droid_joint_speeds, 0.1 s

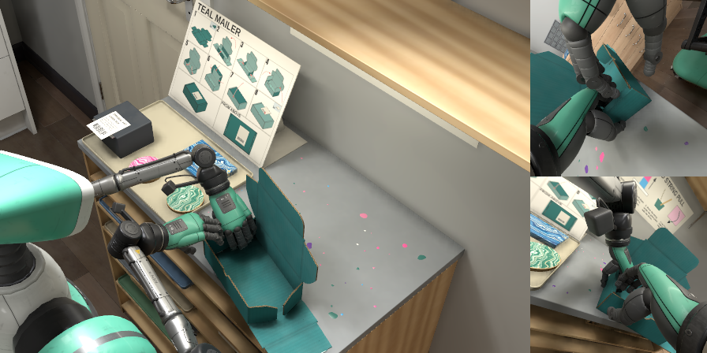R joints 43 -2 -77 93 -24 -96 82, 456 128 892, 42 -4 -91, 90 -15 42, 43, tips 15 18 124, 21 76 125, 4 76 125, -12 77 121, -28 79 109. L joints 47 25 -37 71 77 -83 -85, 536 120 837, 15 -4 -99, 23 97 0, 5, tips 14 -39 123, 21 -58 123, 4 -59 123, -13 -58 121, -27 -62 109. Torso joints 285. Base. Camera -104 -717 2083, 47 53 -70, 75 -66 1

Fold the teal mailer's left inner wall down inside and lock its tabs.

[-0.03, 0.00, -0.02, -0.07, -0.02, 0.06, 0.04, 0.55, 0.000, 0.000, 0.000, 0.000, 0.000, 0.000, 0.000, 0.000, 0.000, 0.000, 0.000, 0.000, 0.000, 0.000, 0.000, 0.01, -0.01, 0.00, -0.02, 0.00, 0.00, -0.01, 1.00, -0.001, 0.012, 0.006, 0.000, 0.000, 0.000, -0.001, -0.010, 0.010, 0.000, 0.000, 0.000, 0.000, 0.000, 0.000, 0.000, 0.000, 0.000, 0.00]
